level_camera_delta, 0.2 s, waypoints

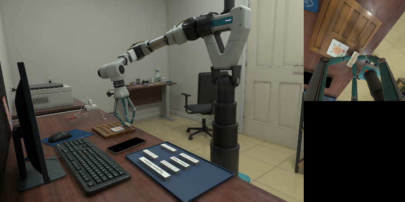R -147 309 1030, 14 99 3, 80 -13 58, 24, tips 0 -20 200, 15 9 199, -15 9 199. Base. Camera 355, -1 18 98, 100 5 0

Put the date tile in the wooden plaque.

R500502499500500500485t500505499i499496499m500497499 B500500500
